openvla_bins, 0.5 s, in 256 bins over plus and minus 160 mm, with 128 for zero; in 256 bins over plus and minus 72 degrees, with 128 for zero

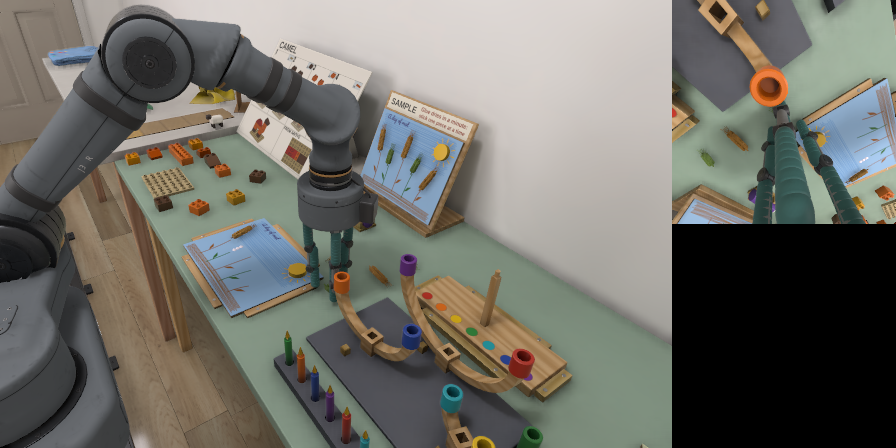R -9 101 786, -1 84 55, -74 36 -56, 41. Base. Camera 1276, 1 -84 -55

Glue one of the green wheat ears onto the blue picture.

128 133 131 128 129 128 36 128 128 128
